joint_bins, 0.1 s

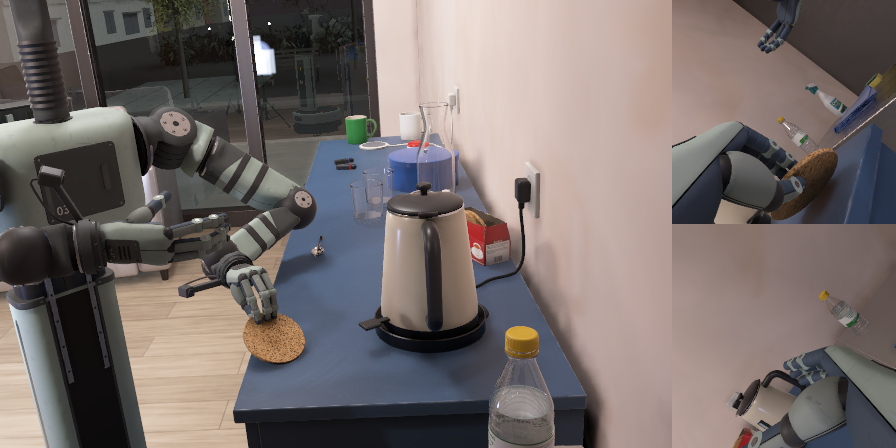R joints 118 37 37 90 -40 -15 39, 582 -38 1149, -20 97 15, 94 23 -24, 81, tips 13 -10 103, 18 89 104, 3 90 105, -11 90 102. L joints 41 45 86 129 -70 40 -159, 488 102 911, 72 -18 -67, -66 12 -74, 3, tips 13 -30 104, 18 -46 106, 3 -46 104, -10 -42 102. Torso joints 711. Camera 1321 -443 1390, -72 62 -32, 67 73 -8

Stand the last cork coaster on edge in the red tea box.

128 128 128 128 128 128 128 255 128 128 128 128 128 128 128 128 128 128 128 128 140 152 126 136 151 128 162 0 128 128 128 128 128 128 128 128 128 128 128 128 128
